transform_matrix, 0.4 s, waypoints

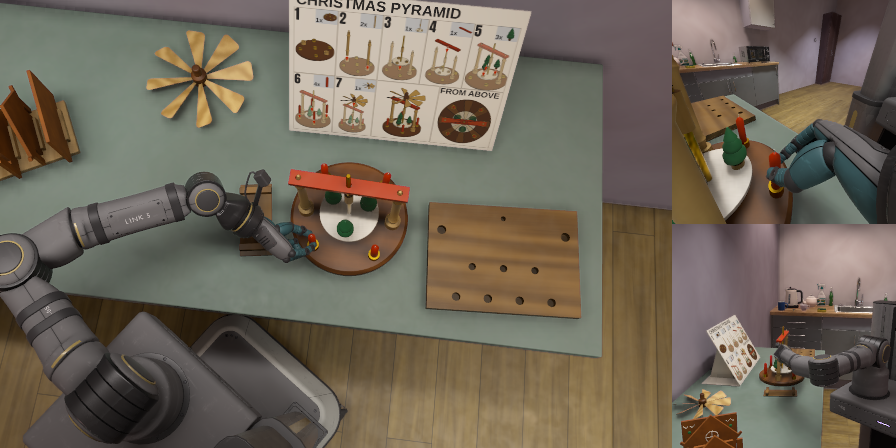R 35 -391 79, -33 -62 -71, -88 48 -1, 3, tips 14 28 104, 13 49 105, 5 37 53. Base. Camera -192 -213 1192, 18 -20 -96, -76 -65 -1
matrix: -0.345 -0.878 -0.332 0.035 -0.618 0.479 -0.623 -0.391 0.706 -0.010 -0.708 0.079; gripper: 0.003; thumb: 0.014 0.028 0.104; index: 0.013 0.049 0.105; middle: 0.005 0.037 0.053
base: 0.000 0.000 0.000

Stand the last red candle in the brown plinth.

matrix: -0.346 -0.878 -0.331 0.036 -0.620 0.479 -0.621 -0.391 0.704 -0.009 -0.710 0.070; gripper: 0.000; thumb: 0.014 0.043 0.099; index: 0.016 0.033 0.099; middle: 0.005 0.038 0.053
